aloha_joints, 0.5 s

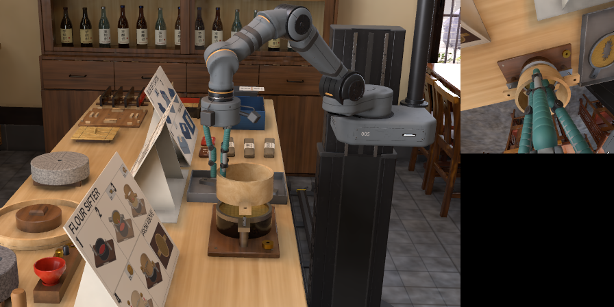R joints 43 9 40 79 -20 73 -13, 438 -449 169, 0 0 -100, -86 -50 0, 16. Torso joints 768. Base. Camera 2037 -394 772, -95 -2 -32, -3 100 2
[0.757, 0.158, 0.692, 1.370, -0.352, 1.272, -0.225, 0.13, 0.768, 0.000, 0.000, 0.000]

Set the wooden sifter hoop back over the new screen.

[0.750, 0.172, 0.696, 1.410, -0.327, 1.209, -0.204, 0.00, 0.768, 0.000, 0.000, 0.000]
